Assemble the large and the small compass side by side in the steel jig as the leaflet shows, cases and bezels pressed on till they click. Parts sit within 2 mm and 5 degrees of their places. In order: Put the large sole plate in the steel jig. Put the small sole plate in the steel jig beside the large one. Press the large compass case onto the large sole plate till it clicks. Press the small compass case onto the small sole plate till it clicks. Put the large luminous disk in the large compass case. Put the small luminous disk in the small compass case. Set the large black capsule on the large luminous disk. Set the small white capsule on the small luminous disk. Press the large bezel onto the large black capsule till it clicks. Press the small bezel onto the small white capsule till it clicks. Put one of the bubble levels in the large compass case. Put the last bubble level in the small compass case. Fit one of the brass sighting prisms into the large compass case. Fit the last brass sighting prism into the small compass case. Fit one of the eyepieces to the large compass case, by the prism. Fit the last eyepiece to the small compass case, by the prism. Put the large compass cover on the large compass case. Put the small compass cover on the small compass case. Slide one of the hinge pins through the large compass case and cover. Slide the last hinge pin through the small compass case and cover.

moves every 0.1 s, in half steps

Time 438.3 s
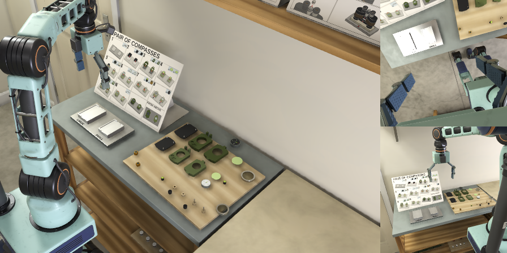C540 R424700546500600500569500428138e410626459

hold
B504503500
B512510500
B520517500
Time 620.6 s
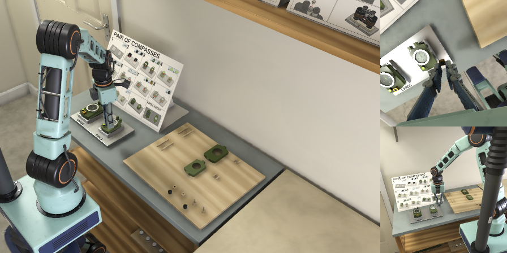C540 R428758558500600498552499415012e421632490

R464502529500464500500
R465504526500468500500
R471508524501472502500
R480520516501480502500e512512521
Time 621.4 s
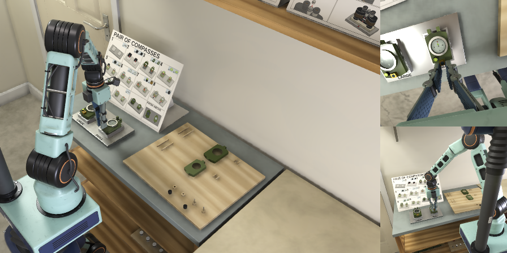C540 R420765564500600499572499431012e423636498

hold
hold
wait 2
R500508500
R500516500498500501500
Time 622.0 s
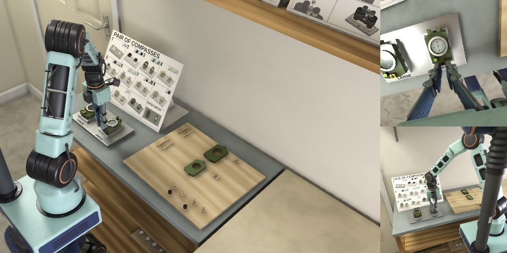C540 R420766564500600499572499431012e423636499

R500516500
R502510499
R502508499
R500508500
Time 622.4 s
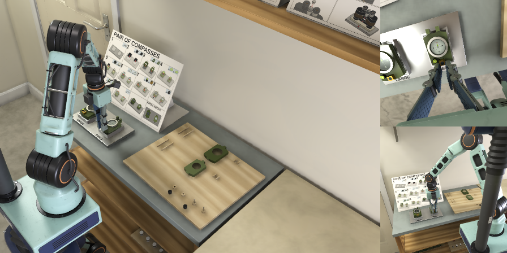C540 R420768564500600498572499431012e424637501

hold
hold
hold
R500502500
R500500500
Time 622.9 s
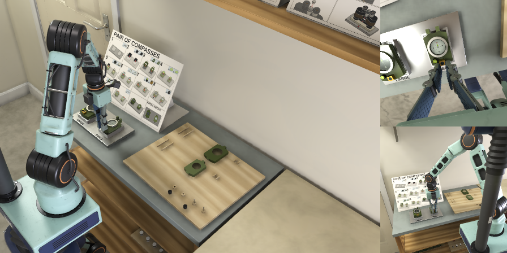C540 R420767564500600498572499431012e423637501

hold
R500504500
R500506500
R500508500498500501500
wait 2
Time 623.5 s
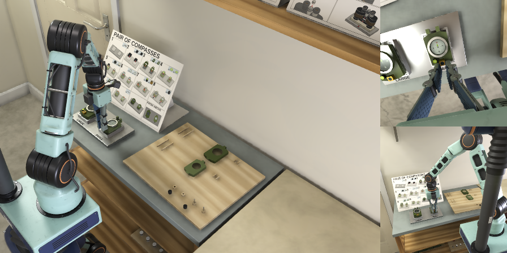C540 R420768564500600498572498431012e424637501

hold
R502502499
R502500499
hold
R500504500
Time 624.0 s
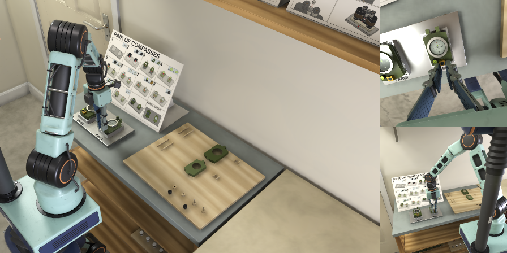C540 R420768564500600498572498431012e424637501

R500506500
R500508500499500503500
hold
hold
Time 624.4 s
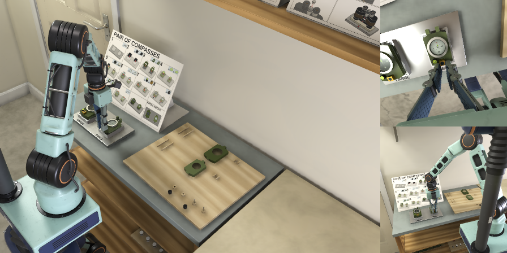C540 R420768564499600497572499431012e424637501

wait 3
R500506500
R500504500
R499504498
R497504499
R498504501
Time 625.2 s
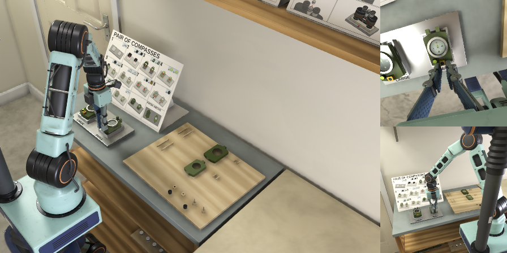C540 R420768564499600497572499431012e424637501

R499502503
R501504502
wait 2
R503504501
R504502499
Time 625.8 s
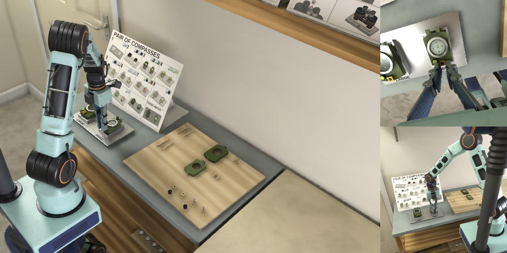C540 R420768564499600497572499431012e424638501

hold
R501504497
R500504496
R499504496
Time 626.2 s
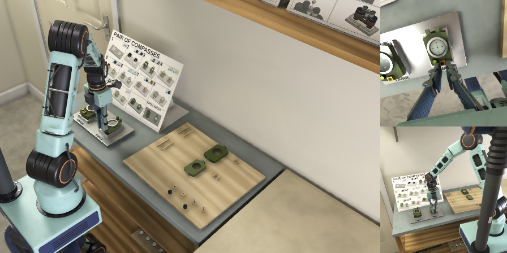C540 R421768564499600498572499431012e424637501

R497504497
R496504495
R494504496
R494504500
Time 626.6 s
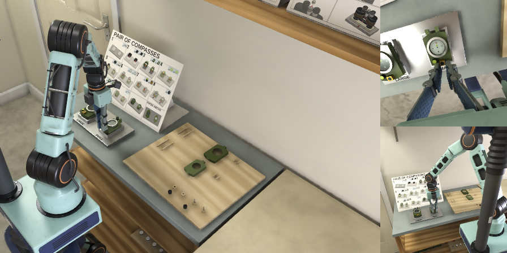C540 R420768564499600498572499431012e424637501

hold
R492504501
R493504503
R493504505
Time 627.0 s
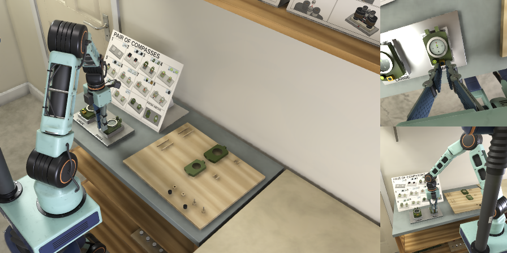C540 R420768564500600497572498431012e424637501

R494504507
R498504505
hold
hold
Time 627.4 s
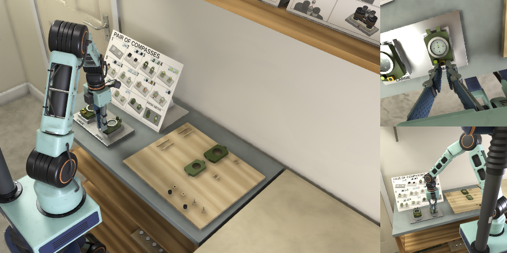C540 R420768564499600497572498431012e424638502

hold
R498502501
R500504500
R500504500500502500500
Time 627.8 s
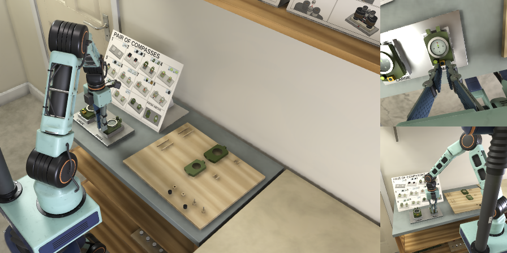C540 R420768564499600497572499431012e424638502

R500506500
hold
hold
hold
hold
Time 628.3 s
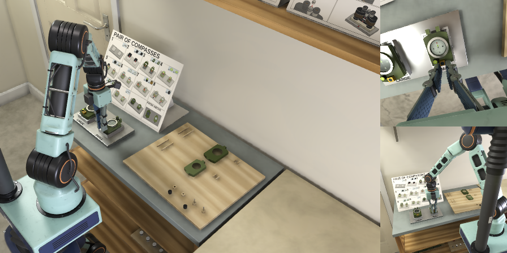C540 R420768564499600497572499430012e424638502

R500504500
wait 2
R499502498
R497504499
R498504501
R499504503
hold
R501504502
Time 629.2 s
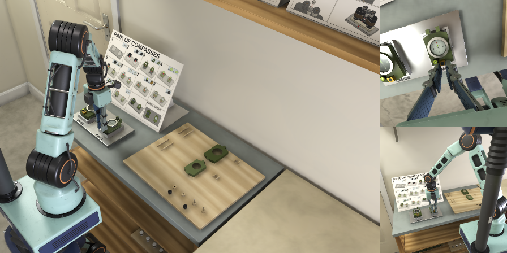C540 R420768564499600497571498430012e424638502

R503504501
hold
hold
R504504499
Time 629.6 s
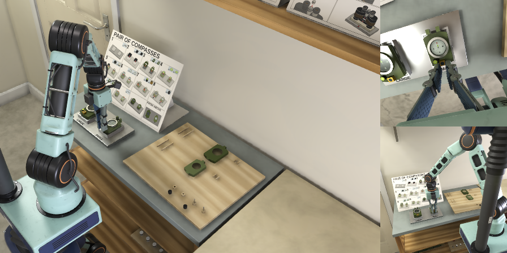C540 R420768564499600497572499430012e424638502

R503502497
R501504497500500500500
R497504497
hold
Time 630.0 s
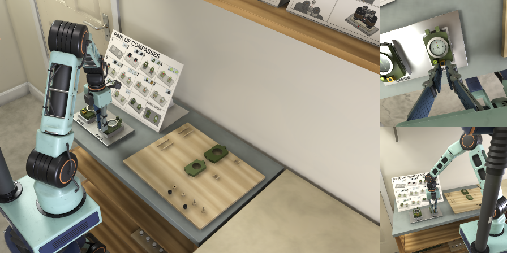C540 R420768564499600498572499430012e424638501

R495504498
R495504498
R494504500
R492504501
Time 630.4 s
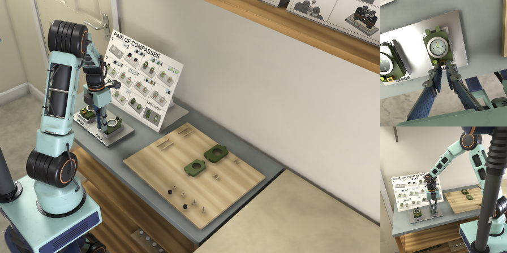C540 R420768564499600498571499430012e424638502

R493504503
R493504503
hold
R493504505
R495504504
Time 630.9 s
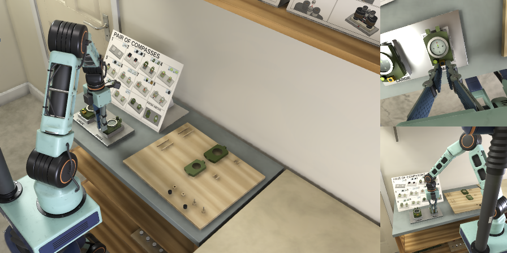C540 R420768564500600497571498430012e424638502

R497504503
R499502503501500502500
R501504502
R500504500500502500500
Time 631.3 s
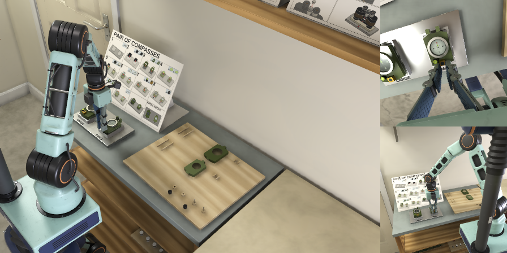C540 R420768564499600497571499430012e424638502

R502502499
hold
R501504497
R502504499
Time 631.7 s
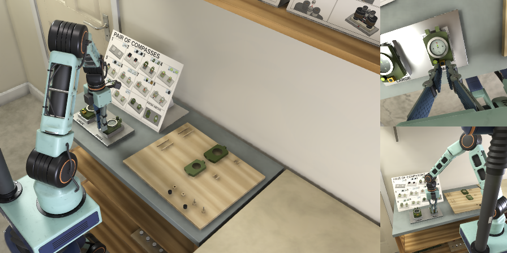C540 R420768564499600497571499429012e424638502

hold
R504504500
R506504498
R506504498
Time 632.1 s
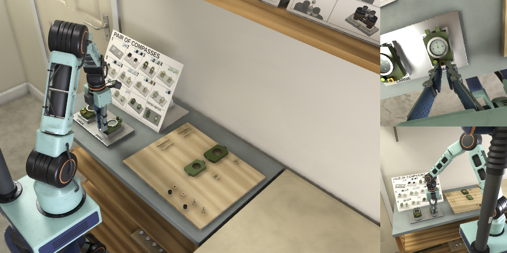C540 R420768564499600497571499429012e424638502

R506504498
R505504496
R504504494
hold
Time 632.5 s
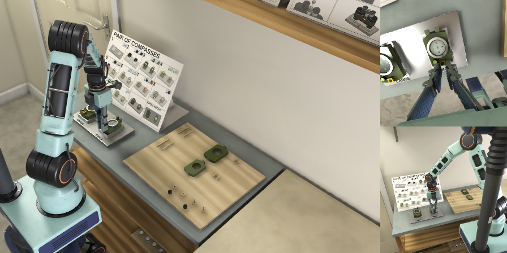C540 R421768564499600498571499430012e424638501

R503504492
R503504490
R502504489
R500500500500500500500
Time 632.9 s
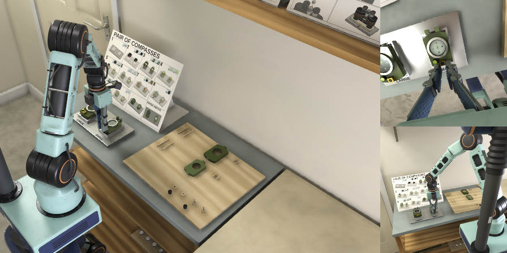C540 R421768564499600499571500430012e424637501

hold
hold
hold
hold
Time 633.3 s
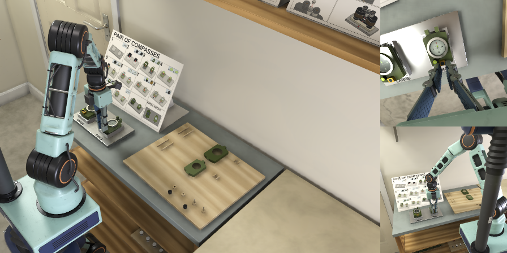C540 R421768564499600498571500430012e424637501

hold
R500500500500498500500
hold
R500500500498498501500
hold
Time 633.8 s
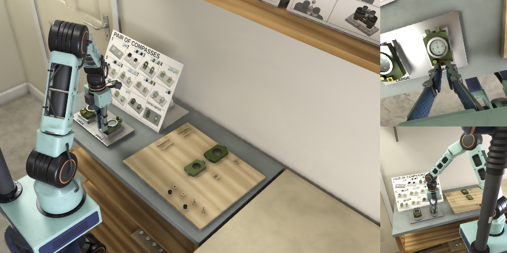C540 R420768564498600498572500431012e424638501

hold
hold
R500500500500500500510
R500500500499500498507
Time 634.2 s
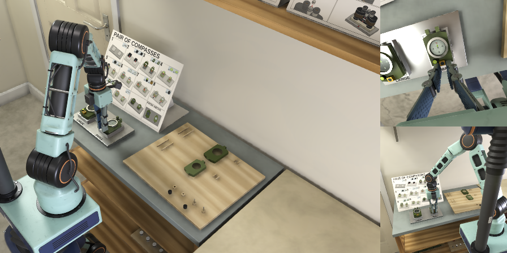C540 R421768564498600497572499431019e424638501

hold
hold
hold
hold
R500488500
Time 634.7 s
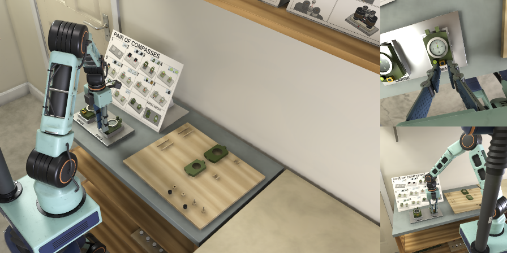C540 R420768564499600497572499431020e424638502

R502476495501500502516
R516468479498498505500
R535466461491496510500
R555478441485494512500
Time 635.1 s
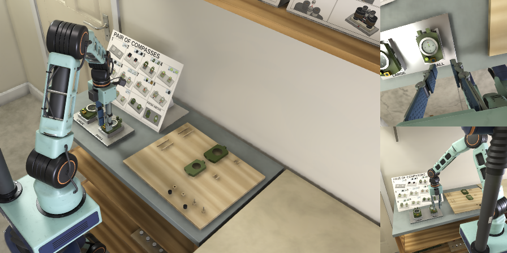C540 R426761558494600493574500432036e425635496

R567494428482494515500
R571502422481492518500
R572502419481492518500
R572502419480492516500
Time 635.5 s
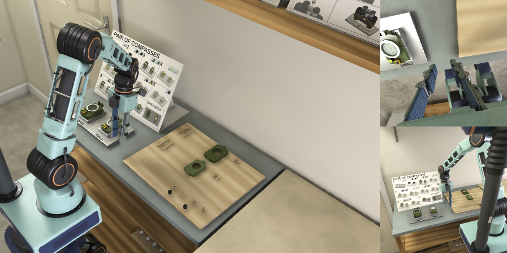C540 R442761541483596479577500437036e434635492

R571502422480492514500
R574502423480492514500
R573500421478492515500
R573500421478492515500
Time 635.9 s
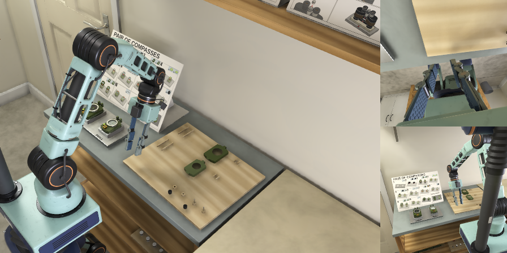C540 R458761524473589464581501442036e444639491

R571502422479492512500
R571500422479492512500
R573500421479492512500
R573500421479492512500
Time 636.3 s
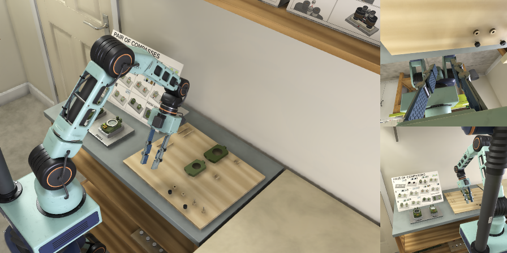C540 R475761507467580449584500446036e454645492

R571500422477492513500
R571500422477492513500e552542502
R573500421478492510500e551542498
R571500422478492510500
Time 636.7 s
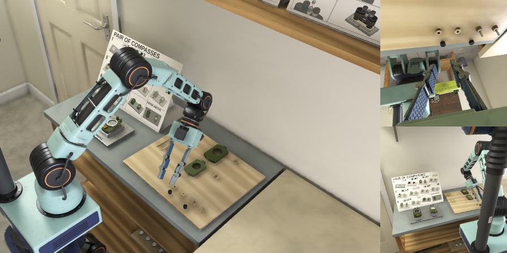C540 R491761490463567435587500451036e465654492

R568500425478490510500
R564506433480490510500
R553512443484492508500
R533522464489496504500
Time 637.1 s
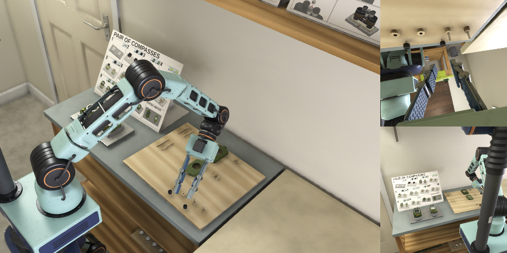C540 R504763476462554425589501455036e475664493

R515530484494498500500
R505526496
R502514499
R500506500
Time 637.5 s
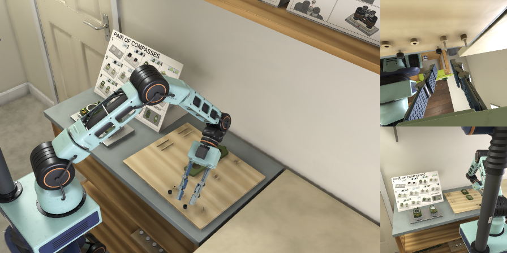C540 R505767475462553424590500456036e477669494

hold
hold
hold
hold
R499510503500500500486
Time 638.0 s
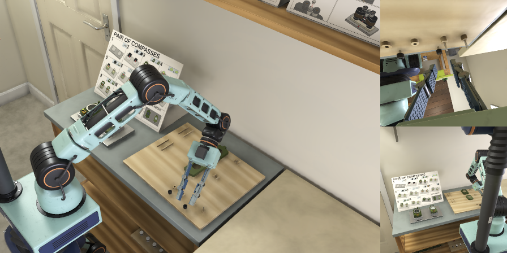C540 R505768475463553424590500456036e477669494

R500520504499498503500
R500526504
R501526502
R500520500
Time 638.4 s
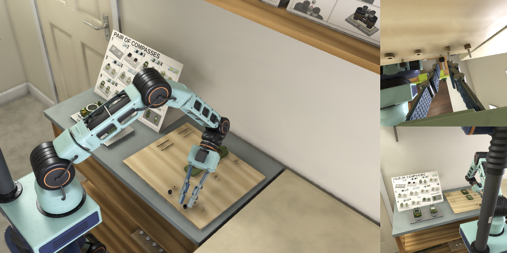C540 R505773475463552423590501457022e479673496

R500512500
R500506500
hold
R500500500500500500485
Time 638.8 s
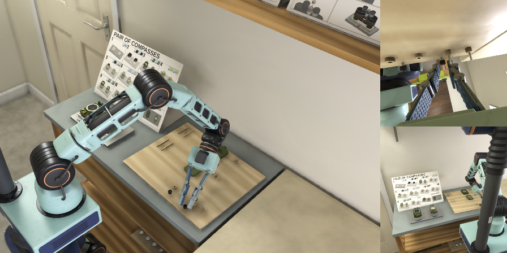C540 R505774475463552423590501457022e479674496

hold
hold
hold
hold
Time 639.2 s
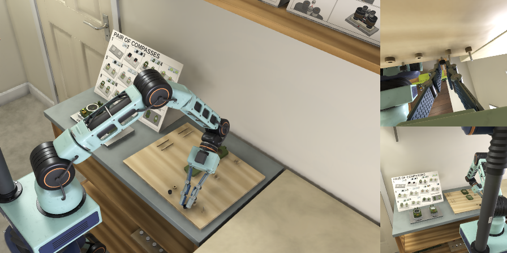C540 R505774475463552423590501457013e479674496

hold
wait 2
R500488500
R499472498
R499450498
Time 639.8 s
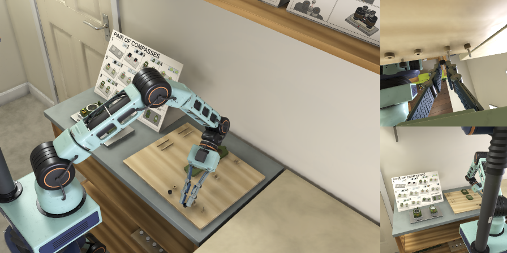C540 R505771475463552423590501457013e478672495

R495434504502502499500
R474440523509504495500
R451454544516504492500
R433476562522504490500
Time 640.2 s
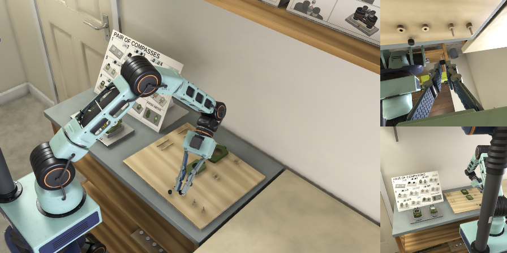C540 R499759480464559428590500455013e470659493

R426494569525506488500
R422500572527508486500e448444481
R422502572527508486500
R422502572527508486500
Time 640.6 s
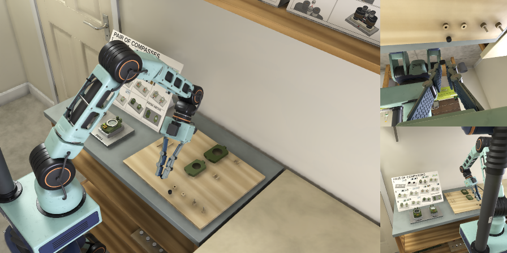C540 R482758495469575442588499452013e458646489

R423502574529508485500
R422500572529506485500
R422500572527506486500
R423500574527508486500
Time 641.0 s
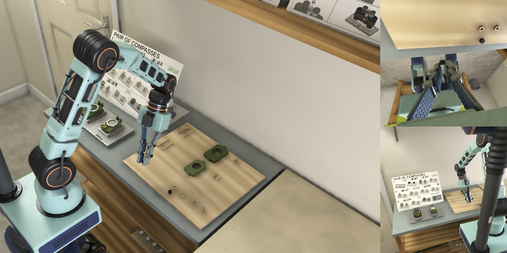C540 R465758511476589460585499448013e443636485

R423500574527508486500
R422500572528506483500
R424500571528506483500
R424500571526506484500
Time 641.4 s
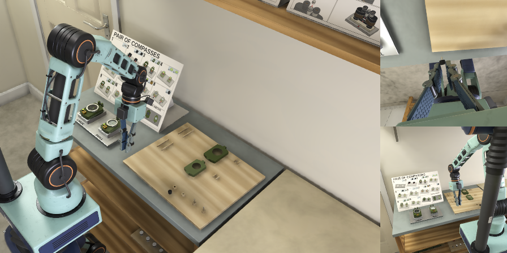C540 R447758526487597480583500444013e430630481

R423498574525506482500
R423498574525506482500
R422498572525506482500
R422500572525506482500
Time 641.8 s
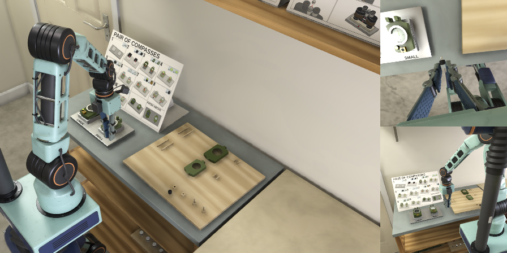C540 R430758542501600499580499440013e420628479

R425500573525506482500
R425498573525506482500
R424498571523506483500
R422498572525506480500
